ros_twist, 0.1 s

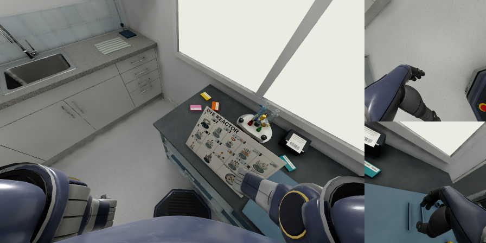R 89 -597 939, 1 -3 -100, 29 -96 3, 35, tips 14 22 125, 24 71 125, 6 72 125, -10 40 66, -21 39 60. L 29 467 594, -38 -44 -81, -38 -73 57, 96, tips 15 12 123, 21 -106 124, 4 -106 125, -13 -107 122, -28 -104 102. Base. Camera 103 3 1570, 57 2 -82, 4 -100 0

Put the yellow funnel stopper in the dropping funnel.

right_twist: {linear: {x: -0.207, y: -0.069, z: -0.079}, angular: {x: 0.03, y: 0.02, z: -0.01}}
right_gripper: {position: 0.034}
right_thumb: {thumb_x: 0.000, thumb_y: 0.000, thumb_z: 0.000}
right_index: {index_x: 0.000, index_y: 0.000, index_z: 0.000}
right_middle: {middle_x: 0.000, middle_y: 0.000, middle_z: 0.000}
right_ring: {ring_x: 0.000, ring_y: 0.000, ring_z: 0.000}
right_little: {little_x: 0.000, little_y: 0.000, little_z: 0.000}
left_twist: {linear: {x: 0.000, y: 0.000, z: 0.000}, angular: {x: 0.00, y: 0.00, z: 0.00}}
left_gripper: {position: 0.096}
left_thumb: {thumb_x: 0.000, thumb_y: 0.000, thumb_z: 0.000}
left_index: {index_x: 0.000, index_y: 0.000, index_z: 0.000}
left_middle: {middle_x: 0.000, middle_y: 0.000, middle_z: 0.000}
left_ring: {ring_x: 0.000, ring_y: 0.000, ring_z: 0.000}
left_little: {little_x: 0.000, little_y: 0.000, little_z: 0.000}
cmd_vel: {linear: {x: 0.000, y: 0.000}, angular: {z: 0.00}}
